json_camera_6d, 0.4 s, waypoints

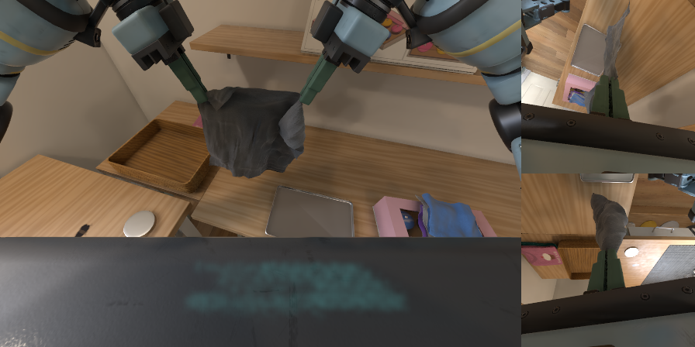R 84 -141 313, -37 56 74, -2 80 -61, 1. L -109 -145 317, 37 57 73, 0 -79 62, 2. Base. Head 0 52. Camera 573, 0 -61 -79
{"right": {"position": [0.084, -0.141, 0.313], "rotation": [0.929, 0.240, 0.281, -0.022, 0.796, -0.606], "gripper": 0.001}, "left": {"position": [-0.109, -0.145, 0.317], "rotation": [-0.927, 0.228, 0.297, 0.005, -0.786, 0.618], "gripper": 0.002}, "base": [0.000, 0.000, 0.000], "head": [0.000, 0.908]}

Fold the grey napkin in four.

{"right": {"position": [0.091, -0.131, 0.288], "rotation": [0.937, 0.214, 0.274, -0.002, 0.791, -0.612], "gripper": 0.000}, "left": {"position": [-0.100, -0.133, 0.290], "rotation": [-0.935, 0.229, 0.270, -0.013, -0.784, 0.621], "gripper": 0.000}, "base": [0.000, 0.000, 0.001], "head": [-0.001, 0.908]}
